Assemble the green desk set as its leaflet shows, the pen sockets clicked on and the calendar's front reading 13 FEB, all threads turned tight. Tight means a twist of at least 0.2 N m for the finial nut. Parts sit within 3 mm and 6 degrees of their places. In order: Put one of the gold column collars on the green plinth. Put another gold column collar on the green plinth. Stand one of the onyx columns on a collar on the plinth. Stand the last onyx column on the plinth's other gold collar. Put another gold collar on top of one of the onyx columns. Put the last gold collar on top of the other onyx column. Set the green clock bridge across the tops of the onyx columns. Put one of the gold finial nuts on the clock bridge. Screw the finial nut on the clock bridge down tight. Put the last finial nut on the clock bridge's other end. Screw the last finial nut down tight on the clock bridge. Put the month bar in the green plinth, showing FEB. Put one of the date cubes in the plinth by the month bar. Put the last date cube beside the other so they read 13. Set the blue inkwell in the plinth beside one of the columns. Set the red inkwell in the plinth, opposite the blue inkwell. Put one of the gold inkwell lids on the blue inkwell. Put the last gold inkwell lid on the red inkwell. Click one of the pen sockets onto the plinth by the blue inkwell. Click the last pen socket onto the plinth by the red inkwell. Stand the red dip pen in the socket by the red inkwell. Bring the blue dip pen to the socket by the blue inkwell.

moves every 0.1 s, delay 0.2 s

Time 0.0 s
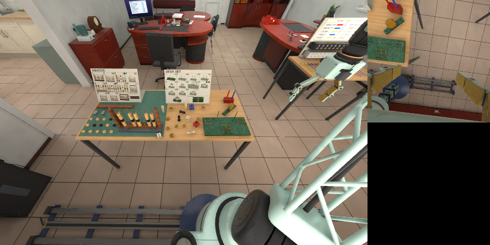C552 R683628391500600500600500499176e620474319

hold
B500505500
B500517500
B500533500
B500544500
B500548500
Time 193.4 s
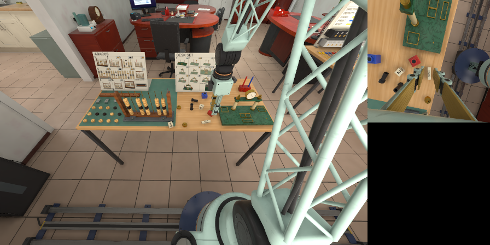C552 R546649387502600501512500401032e548463327

R492524497500494502500
R498513499
R500505500500499502500
hold
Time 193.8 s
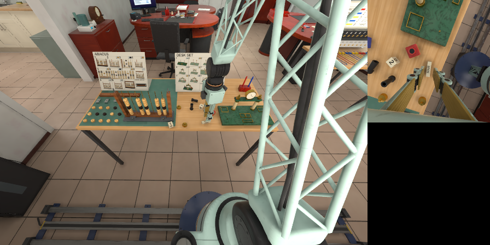C552 R541659385502600500522500402032e545467334

hold
R499507500
R499513500
R500517500
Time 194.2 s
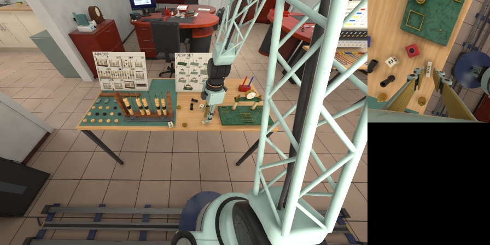C552 R541660386500600500522500402032e545469336

R500516499
R500513500
R500508500
hold
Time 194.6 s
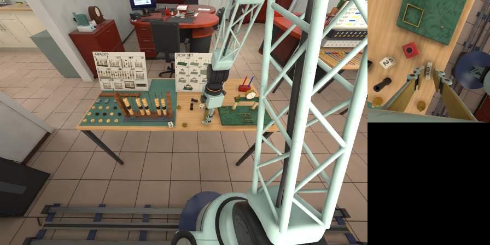C552 R541667385500600500522500402032e545473342

R500501500
hold
R500500500500500500476
hold
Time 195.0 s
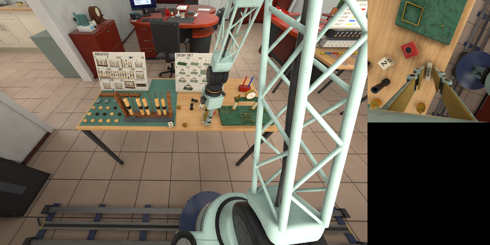C552 R541668386500600500522500402032e545473343

hold
hold
hold
hold
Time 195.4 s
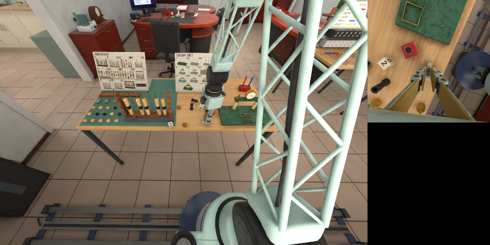C552 R541668385500600500522500402015e545473342

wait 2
R500491500
R501480500
R506471499500501500500
R515470500500502500500
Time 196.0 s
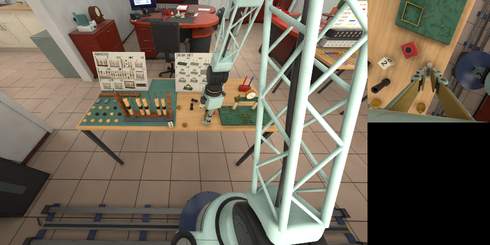C552 R541667385500600500522500402014e545473341

R529476500500503500500
R542484499499504500500
R550493499499505500500
R553498499499505499500
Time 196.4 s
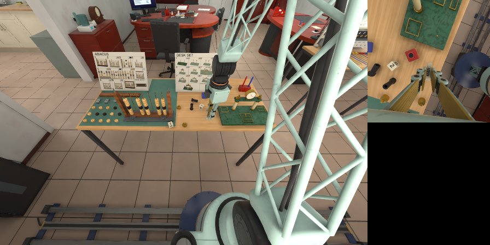C552 R547655386500600501519501402014e550465331

R553503500500504498500
R552504499500504497500
R552505499500504497500
R553505499500505497500
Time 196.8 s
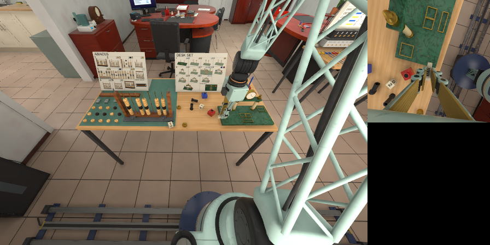C552 R569653385498600500513501401014e564464329

R553505500499504497500
R552504499499504498500
R550504499500504498500
R545504499500504497500
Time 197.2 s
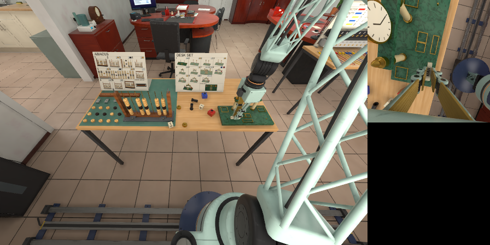C552 R594655385498600500506500400014e581467330

R534504499500503497500
R522503500
R511501500
hold
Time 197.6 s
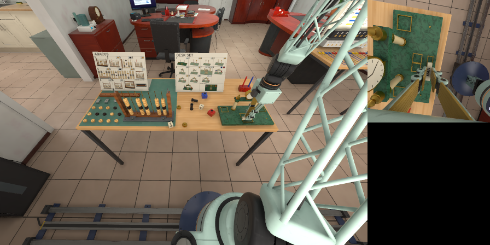C552 R610656384498600500501500400014e589469330

hold
hold
R500505501500501500500
R500510501
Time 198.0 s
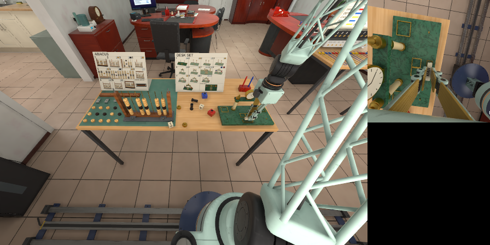C552 R613657384500600500501500400014e590469330

R500511501
R500509500
R500507499
R500507500
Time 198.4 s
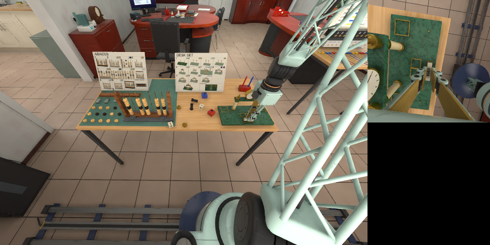C552 R612660384500600500500500400014e591471333

R500504500
hold
hold
R500501500500500500513
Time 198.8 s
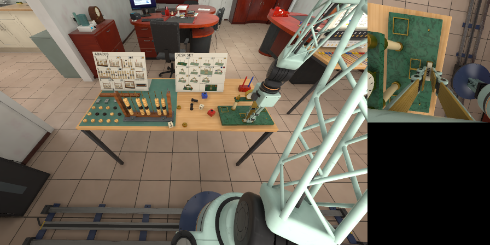C552 R613662384500600500500500400014e592473334

hold
hold
hold
R500498500
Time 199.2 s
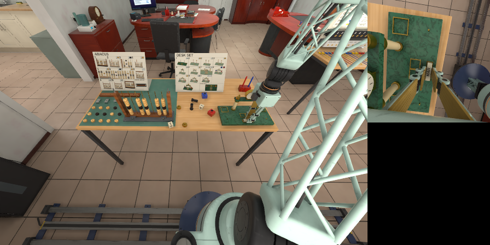C552 R613663384500600500500500400028e592473335

R500489500
R499479500
R494475500500497500500
R487479499500493499500
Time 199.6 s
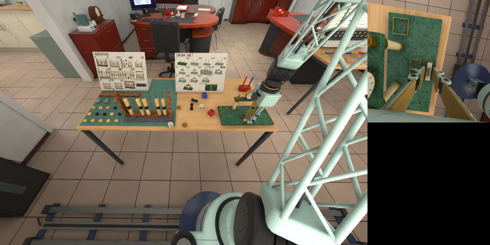C552 R612660384500600500500500400028e590470331

R472486499500487499500
R458491498500482499518
R450496497500478499500
R446499496500477499500
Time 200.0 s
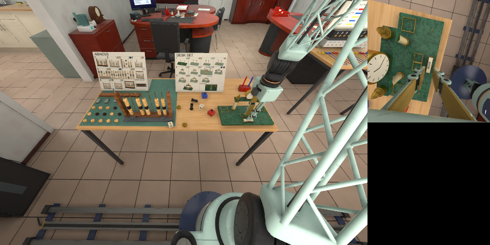C552 R606652384501600501510501401028e584466327

R445501497500478499500
R445502497500478500500
R446502496500477501500
R446503497500477501500
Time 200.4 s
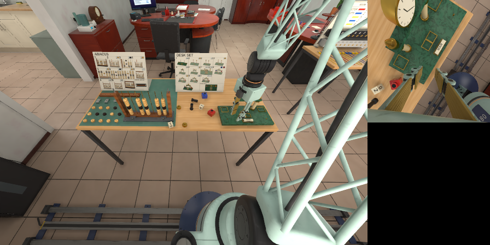C552 R584651383505600502542500409046e569463326

R445503497501478501500
R444503497501478501500
R445502497501477501500
R445503496500477502500
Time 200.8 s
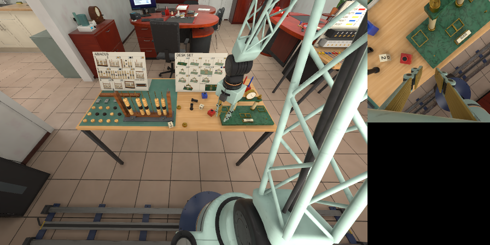C552 R561652381506600504570499428046e555462325

R445503496501478502500
R445503497501478502500
R444503496501477502500
R445503496501477502500
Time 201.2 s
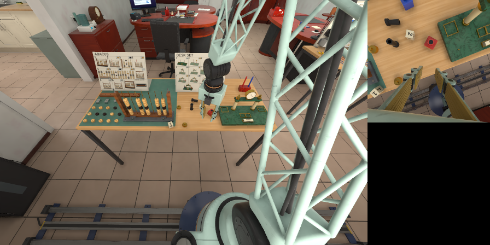C552 R534653380506599508591498459046e537462324

R445503497501477502500
R445503497501477503500
R444503497501478503500
R445503496501478503500
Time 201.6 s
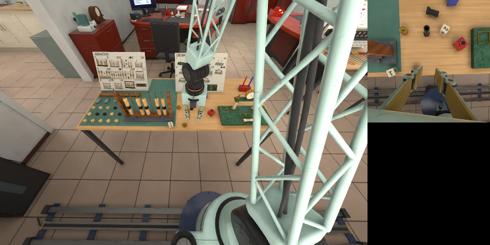C552 R511654379503599511600497492046e524463322

R447503496500478503500
R451503497500480503500
R462502497500485503500
R475501498501490503500
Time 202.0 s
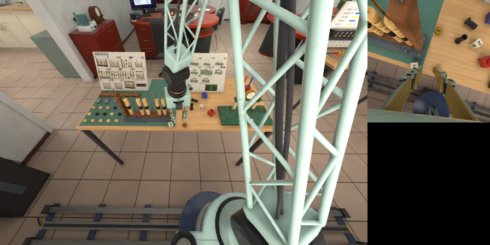C552 R491655378500599513598498520046e515464321

R488501499500495503500
hold
hold
hold
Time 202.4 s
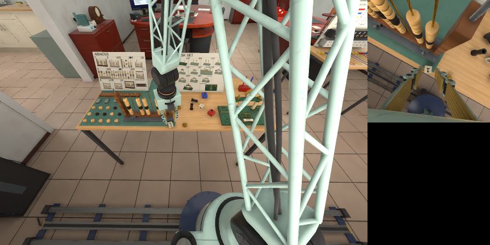C552 R479655377496599513593499536046e509466320

R500508502
R499517503
R498523504
R498522502
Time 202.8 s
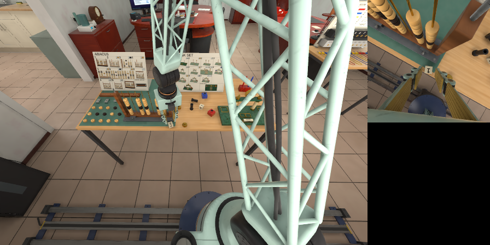C552 R479657378495599513593500536046e508468323

R499517502
R500511501
R500504501
hold
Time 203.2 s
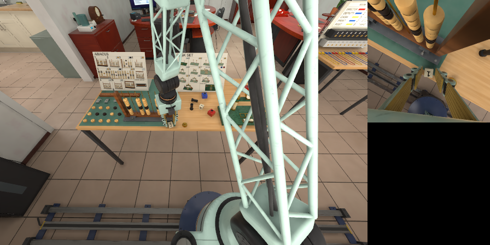C552 R479665378495599512593500536046e505472328

hold
R500500499500500500473
hold
R500500500
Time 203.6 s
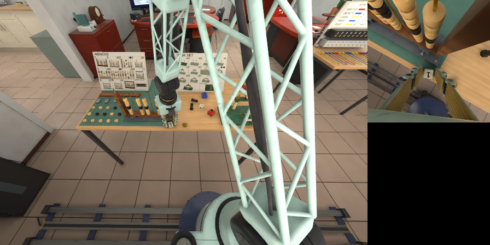C552 R479666379495599513593500536046e505473330

hold
hold
hold
hold
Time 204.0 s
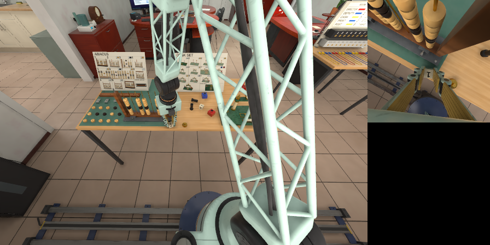C552 R479666379495599513593500536028e505473330

hold
R500489500
R502479500500501500500
R510476501500509500500
R519482503500517500500
R531487504500525500500
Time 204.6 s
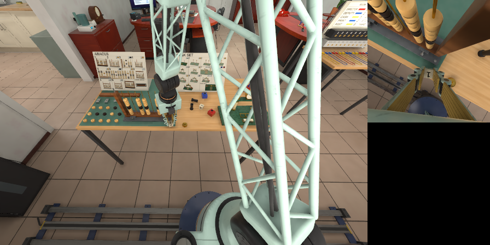C552 R479662379495599513594500535028e507470326

R540490505500529499500
R544494507500531499500
R545495507500532498500
R545496506500532498500
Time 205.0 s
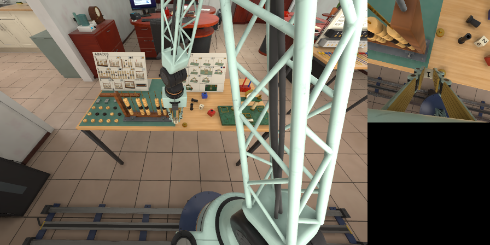C552 R493656380499599514600502497028e517465323

R545497506500531498500
R545498506499531498500
R545498506499531498500
R545498506500531497500
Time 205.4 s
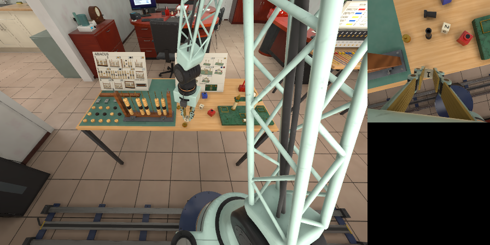C552 R510654383504599513590502457028e524464324

R545497506500532497500
R545497506500532498500
R545498506500531498500
R545498506500531498500
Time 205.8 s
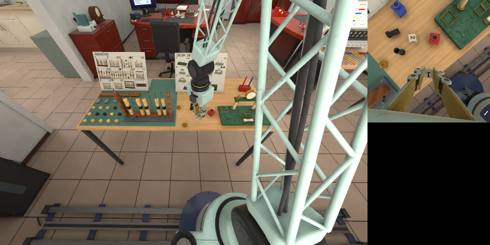C552 R529653385509599508561501421028e534464326

R544498507500531498500
R544498506500531498500
R545498506500531497500
R545498506500532497500
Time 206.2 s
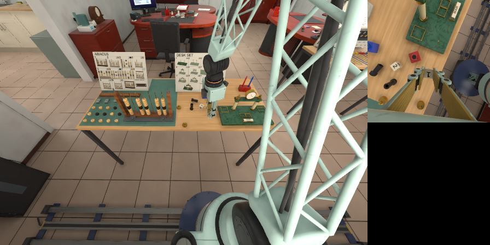C552 R550652388511599502513500401028e547465330

R545498506500532498500
R545498507500531498500
R545498506500531498500
R545498506500531498500
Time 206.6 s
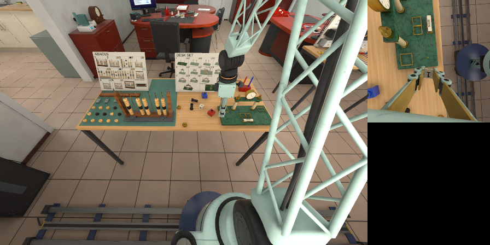C552 R569651390512599496466500406028e559466333

R545498506500531498500
R544499506499531498500
R544499506500531498500
R545500507500530498500
